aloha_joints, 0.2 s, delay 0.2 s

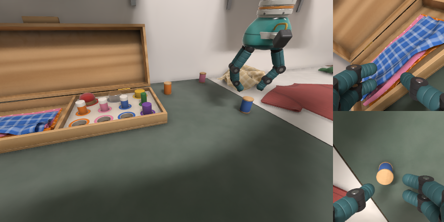R joints 57 94 -41 119 86 -79 -15, 423 -381 81, 6 -5 -100, 52 85 -1, 35, tips 0 -27 145, 12 26 146, -12 26 147. L joints 15 3 8 139 11 -69 39, 485 243 84, 88 -10 -47, -41 -66 -63, 29, tips 0 24 145, 12 -23 147, -12 -23 147. Torso joints 414. Base. Head -24 30. Camera 183 -37 209, 79 -35 -50, -41 -91 0
[0.256, 0.060, 0.146, 2.434, 0.193, -1.212, 0.684, 0.23, 0.000, 0.024, 0.145, 0.012, -0.023, 0.147, -0.012, -0.023, 0.147, 0.997, 1.646, -0.723, 2.075, 1.495, -1.382, -0.265, 0.28, 0.000, -0.027, 0.145, 0.012, 0.026, 0.146, -0.012, 0.026, 0.147, 0.414, 0.000, 0.000, 0.000, -0.418, 0.524]

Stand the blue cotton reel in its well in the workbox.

[0.257, 0.059, 0.145, 2.435, 0.192, -1.213, 0.684, 0.24, 0.000, 0.024, 0.145, 0.012, -0.024, 0.147, -0.012, -0.023, 0.146, 0.977, 1.674, -0.720, 2.070, 1.508, -1.357, -0.290, 0.28, 0.000, -0.027, 0.145, 0.012, 0.026, 0.146, -0.012, 0.026, 0.147, 0.414, 0.000, 0.000, 0.000, -0.418, 0.524]
